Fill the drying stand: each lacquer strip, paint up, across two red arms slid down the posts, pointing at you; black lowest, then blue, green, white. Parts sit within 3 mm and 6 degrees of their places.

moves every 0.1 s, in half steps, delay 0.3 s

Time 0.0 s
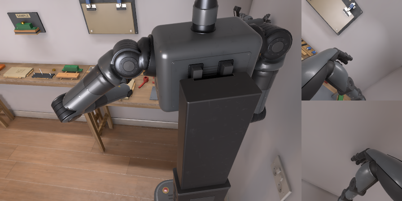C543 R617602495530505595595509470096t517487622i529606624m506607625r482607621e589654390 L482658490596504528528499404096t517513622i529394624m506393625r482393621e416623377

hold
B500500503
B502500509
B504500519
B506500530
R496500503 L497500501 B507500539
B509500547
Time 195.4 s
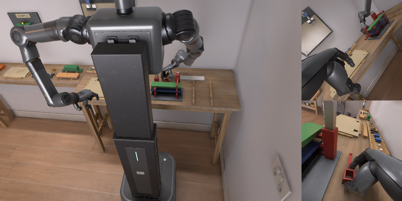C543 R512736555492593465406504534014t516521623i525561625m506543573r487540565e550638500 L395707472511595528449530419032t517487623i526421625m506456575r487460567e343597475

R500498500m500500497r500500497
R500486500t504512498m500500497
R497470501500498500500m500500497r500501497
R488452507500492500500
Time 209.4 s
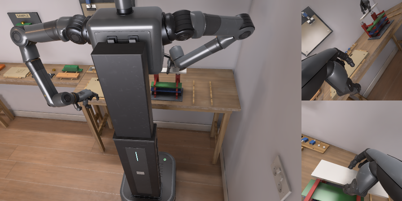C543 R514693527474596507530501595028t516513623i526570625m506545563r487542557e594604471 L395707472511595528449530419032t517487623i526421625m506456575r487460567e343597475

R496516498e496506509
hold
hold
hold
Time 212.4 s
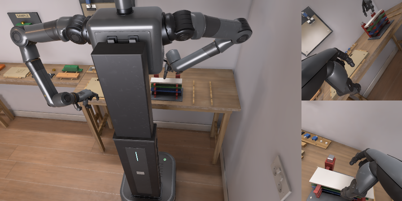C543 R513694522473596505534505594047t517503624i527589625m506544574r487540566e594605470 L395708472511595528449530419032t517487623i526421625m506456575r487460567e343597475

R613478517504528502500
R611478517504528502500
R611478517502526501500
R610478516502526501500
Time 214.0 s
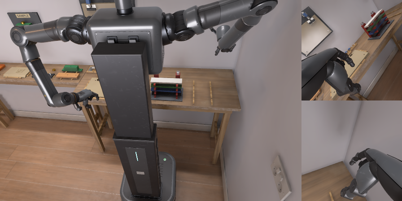C543 R603669536484594530589501545046t517503624i527589625m506544575r487540567e593565443 L395707472511595528449530419032t517487623i526421625m506456575r487460567e343597475

hold
hold
hold
Lt505498501i500496500m500500501
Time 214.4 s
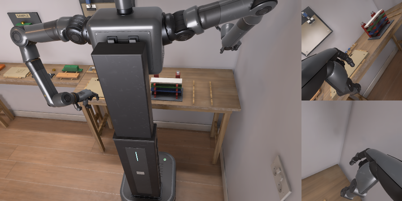C543 R610668537487594532592500539046t517503624i527589625m506544575r487540567e594565443 L395707472511595528449530419032t517487623i526421625m506456575r487460567e343597475

Lt529484499i502480498m500500515r500501506
Lt550461487i504460491m500471544r500491533
Lt549441470i506447477m500419542r497450552
Lt521432457i505459475m500399513r492407531
Lt493446463m500424486r491406496
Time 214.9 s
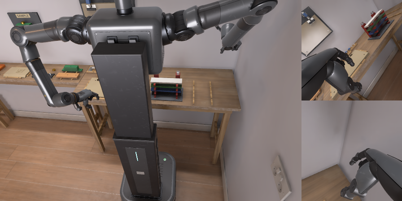C543 R611668537487594532592499540046t517503624i527589625m506544575r487540567e593565443 L395707472511595528449530419031t526483624i527414625m506457579r487460568e343597475

Lt485469478i501492491r494442476
Lt491491495i500497497m500493494
Lt496506505i498518515m500519511r500503503
Lt492520512i494553528m500566515r505548522
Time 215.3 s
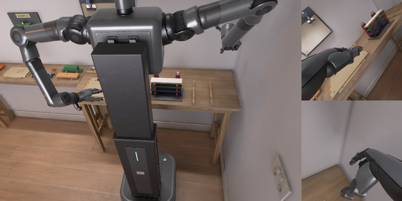C543 R610668537487594532592499540046t517503624i527589625m506544575r487540567e593565443 L395707472511595528449530419033t573411583i533362602m506360614r480376614e343597475

Lt481533511i492577523m500595484r508591503
Lt470543502i493567509m500577458r507590464
Lt471536495m500537458r504553451
Lt480524493
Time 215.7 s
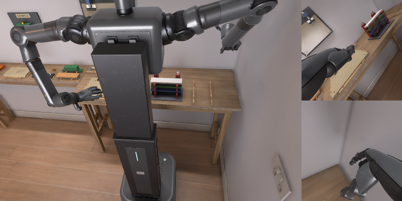C543 R610668537487594532592499540046t517503624i527589625m506544575r487540567e594565443 L395707472511595528449530419000t558412585i529394623m506398624r481386617e343597475

Lt491509495i500504499m500502493
Lt495502497m500500495r500500494
L506502505t497502498i500506498m500500496
L518504513
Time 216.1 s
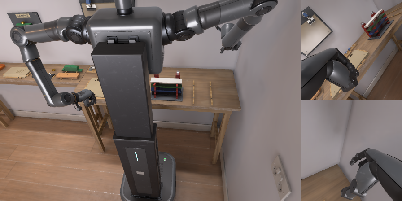C543 R610668537487594532592499540046t517503624i527589625m506544575r487540567e594565443 L395707472511595528449530419000t529452585i524445626m506456580r487460573e343597475

L537510524
L556514535498500499500
L573518547495498497500i500501500
L586522558492496494500
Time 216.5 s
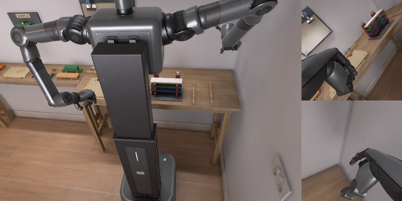C543 R610668537487594532592499540046t517503624i527589625m506544575r487540567e593565443 L397708473510595528449530419000t524455581i524452624m506456575r487460567e343597475

L596524564488492492500
L599522568485490491500
L597520567478488485500
L595520566474484479500
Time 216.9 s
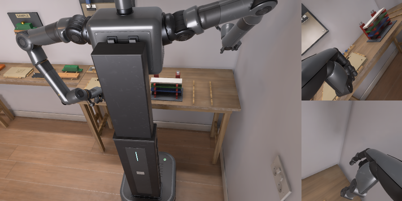C543 R610668537487594532592499540046t517503624i527589625m506544575r487540567e593565443 L412712483512596525451528418000t523456580i524453624m506456575r487460567e345605478

L593520565472480476500e534546540
L594520568471480473500e540546543
L594522568473480472500e542548537
L593524565477482474500e548552535
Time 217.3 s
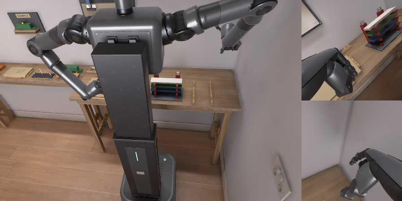C543 R611668537487594532592499540046t517503624i527589625m506544575r487540567e593565443 L433718497521597512462519410000t523456581i524452624m506456575r487460567e350616485

L588524563481484475500e550552530
L585524559484486477500e553548524
L575522553487488481500
L562518542490490484500e540542499
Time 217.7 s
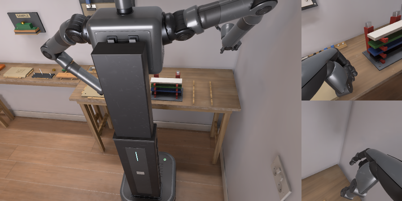C543 R611668537487594532592499540046t517503624i527589625m506544575r487540567e594565443 L455723511539592497478506403000t523456581i524452624m506456575r487460567e360627493

L545514532493492488500e527538484
L530510521494494493500e519528482
L516506512e512516488
L506502505501498498500e505508494
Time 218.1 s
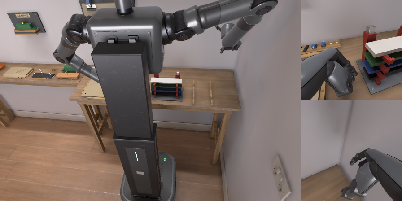C543 R611668537487594532592499540046t517503624i527589625m506544575r487540567e594565443 L472727522553584491488498401000t523456581i524452624m506456575r487460567e371637497

hold
L498500499
hold
L501500498
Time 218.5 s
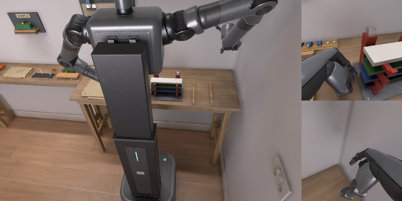C543 R611668537487594532592499540046t517503624i527589625m506544575r487540567e594565443 L477729526557582491491496401000t523456581i524452624m506456575r487460567e374641494

L504502495e501506489
L506502492e501510483
L506502492e501510483
L505502494e501508487
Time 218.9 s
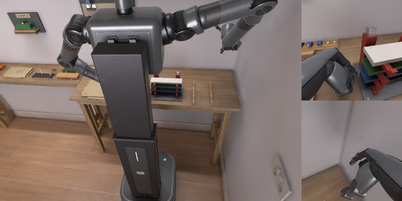C543 R610668537487594532592499540046t517503624i527589625m506544575r487540567e594565443 L477729525557582491491496401000t523456581i524452624m506456575r487460567e374641494

L504502495e503506493
L506500496
L507500499
L505500498
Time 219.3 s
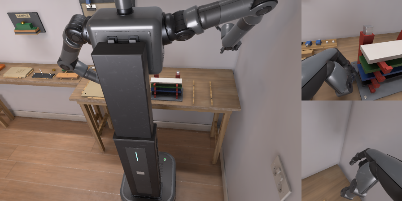C543 R611668537487594532592499540046t517503624i527589625m506544575r487540567e594565443 L478729524557582491491496401000t523456581i524452624m506456575r487460567e374643491

L504500500
L504500500
L503500499
hold
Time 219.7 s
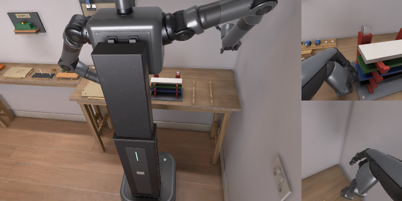C543 R611668537487594532592499540046t517503624i527589625m506544575r487540567e594565443 L479729523557582491491496401000t523456581i524452624m506456575r487460567e375644490

hold
L503500499
hold
hold
hold
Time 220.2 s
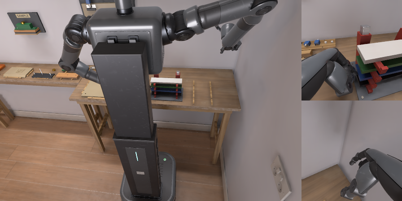C543 R611668537487594532592499540046t517503624i527589625m506544575r487540567e594565443 L480729523557582491491496401000t523456581i524452624m506456575r487460567e375644490

hold
L488498501
L476494504
L462488502501502503500
L450478499505502504500e461468499
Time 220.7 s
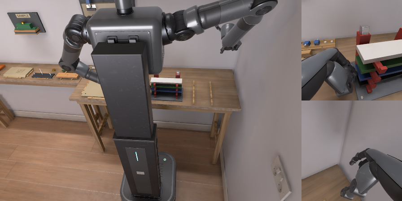C543 R611668537487594532592499540046t517503624i527589625m506544575r487540567e594565443 L480729523557582491491496401000t523456581i524452624m506456575r487460567e376644490

L442462488509504509500
L441446479511506514500
L441438470514506518500
L445434468516506518500e450440488
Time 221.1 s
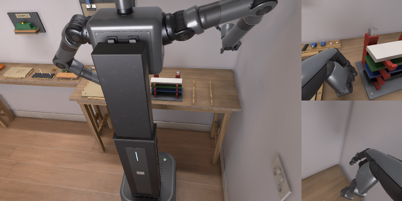C543 R611668537487594532592499540046t517503624i527589625m506544575r487540567e594565443 L470726523554584493490498401000t523456581i524452624m506456575r487460567e369640490

L452442471517506517500e460446490
R500500500 L460454477514506513500
L473468483509504509500
L481478489506502505500
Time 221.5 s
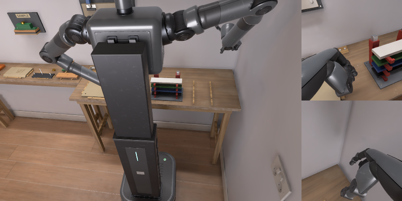C543 R610668537487594532592499540046t517503624i527589625m506544575r487540567e594565443 L458712517543590500485507401000t523456581i524452624m506456575r487460567e358628487

L491488496
hold
L500500500
hold
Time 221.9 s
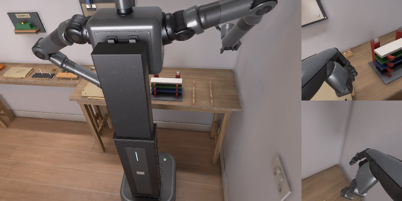C543 R610668537487594532592499540046t517503624i527589625m506544575r487540567e594565443 L452706515538593505482513402000t523456581i524452624m506456575r487460567e353620485

Li500501500
Lt500500507i501492502m500500504
Lt498508528i502475505m500497520r500501513
Lt495532542i504455503m500475542r500487540
Lt495550534i504455500m500451543r497456552
Lt496548514i504465495m500442527r495439539
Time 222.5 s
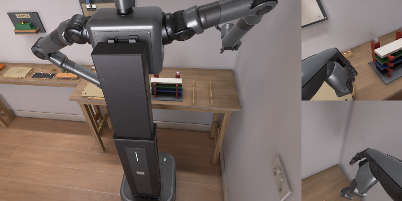C543 R610668537487594532592499540046t517503624i527589625m506544575r487540567e594565443 L452706514538593505482513402000t523456584i524449625m506456578r487460568e352620485

Lt498528500i502481495r496451515
Lt499512497m500480500r498475501
Lt500505499r499487498
hold
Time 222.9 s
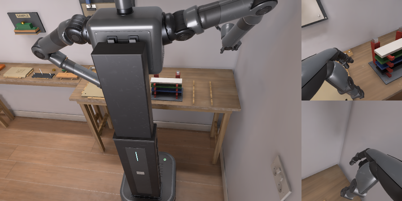C543 R611668537487594532592499540046t517503624i527589625m506544575r487540567e594565443 L452706514538593505482513402087t517505624i528400625m506404625r484413623e352620485

hold
hold
hold
hold
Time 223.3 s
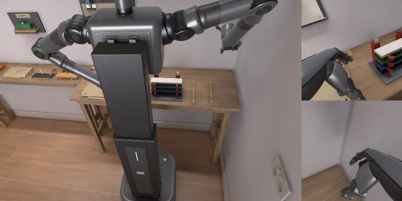C543 R610668537487594532592499540046t517503624i527589625m506544575r487540567e594565443 L452706514538592505482513402096t517513622i529397624m506393625r482394622e352620485

hold
hold
hold
hold
